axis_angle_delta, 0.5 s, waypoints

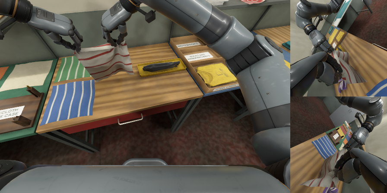R 563 113 1065, 33 9 -94, -26 96 0, 0, tips 17 41 122, 24 58 124, 6 57 123, -14 43 57. L 522 275 1066, 34 9 -94, -26 97 0, 0, tips 17 -45 121, 24 -58 124, 6 -51 121, -14 -43 57. Base. Head 0 55. Camera 122 0 1305, 57 0 -82, 0 -100 0

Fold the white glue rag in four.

right position: 0.0 0.0 0.0; rotation: -0.82 0.54 0.20 0.4; gripper: 0.0; thumb: 0.0 0.3 -0.1; index: 0.0 -0.2 -0.1; middle: 0.0 -0.1 -0.1; ring: 0.0 -0.1 0.0
left position: -0.1 0.0 0.1; rotation: -0.14 0.99 -0.01 0.7; thumb: 0.3 -1.2 -0.5; index: -0.1 0.9 -0.3; middle: 0.0 0.1 0.0; ring: 0.0 0.1 0.0
base: -0.1 0.0 0.0
